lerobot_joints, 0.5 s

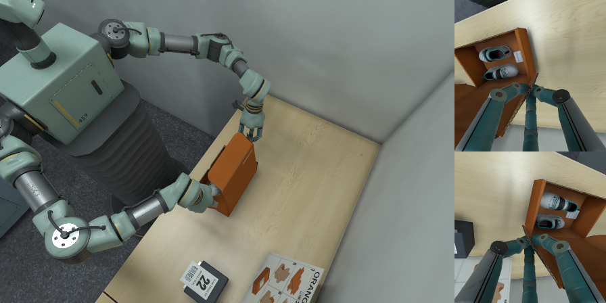R joints 86 20 -99 88 110 -78 17, 538 -16 197, 6 22 -97, 28 93 23, 0, tips 0 -7 146, 9 5 147, -6 2 146. L joints 58 48 -54 91 113 -111 -1, 534 287 198, 6 -22 -97, -30 93 -23, 0, tips 0 7 146, 9 -5 146, -6 -2 146. Torso joints 486. Base. Camera 777 -198 1111, -28 37 -88, 84 53 -4
{"right_j1.pos": 86.1, "right_j2.pos": 19.8, "right_j3.pos": -99.1, "right_j4.pos": 87.7, "right_j5.pos": 110.4, "right_j6.pos": -78.3, "right_j7.pos": 17.1, "right_grip.pos": 0, "right_thumb_x.pos": 0.0, "right_thumb_y.pos": -6.9, "right_thumb_z.pos": 146.3, "right_index_x.pos": 8.8, "right_index_y.pos": 4.6, "right_index_z.pos": 147.3, "right_middle_x.pos": -6.1, "right_middle_y.pos": 1.8, "right_middle_z.pos": 145.6, "left_j1.pos": 58.2, "left_j2.pos": 47.6, "left_j3.pos": -53.8, "left_j4.pos": 91.1, "left_j5.pos": 113.2, "left_j6.pos": -110.9, "left_j7.pos": -0.8, "left_grip.pos": 0, "left_thumb_x.pos": 0.0, "left_thumb_y.pos": 6.6, "left_thumb_z.pos": 146.2, "left_index_x.pos": 8.9, "left_index_y.pos": -5.0, "left_index_z.pos": 146.5, "left_middle_x.pos": -6.3, "left_middle_y.pos": -1.8, "left_middle_z.pos": 145.7, "t1.pos": 485.9, "forward.pos": 0.0, "left.pos": 0.0, "turn_left.pos": 0.0}

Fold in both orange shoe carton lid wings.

{"right_j1.pos": 78.2, "right_j2.pos": 23.6, "right_j3.pos": -96.9, "right_j4.pos": 108.5, "right_j5.pos": 70.8, "right_j6.pos": -70.0, "right_j7.pos": 88.9, "right_grip.pos": 9, "right_thumb_x.pos": 0.0, "right_thumb_y.pos": 9.6, "right_thumb_z.pos": 136.5, "right_index_x.pos": -15.3, "right_index_y.pos": -8.8, "right_index_z.pos": 130.2, "right_middle_x.pos": 14.1, "right_middle_y.pos": -8.3, "right_middle_z.pos": 130.5, "left_j1.pos": 40.7, "left_j2.pos": 54.7, "left_j3.pos": -44.5, "left_j4.pos": 112.4, "left_j5.pos": 89.3, "left_j6.pos": -81.3, "left_j7.pos": 43.5, "left_grip.pos": 8, "left_thumb_x.pos": 0.0, "left_thumb_y.pos": -9.6, "left_thumb_z.pos": 136.2, "left_index_x.pos": -13.3, "left_index_y.pos": 7.6, "left_index_z.pos": 130.9, "left_middle_x.pos": 13.9, "left_middle_y.pos": 8.5, "left_middle_z.pos": 130.8, "t1.pos": 484.7, "forward.pos": -0.1, "left.pos": -0.2, "turn_left.pos": 0.0}
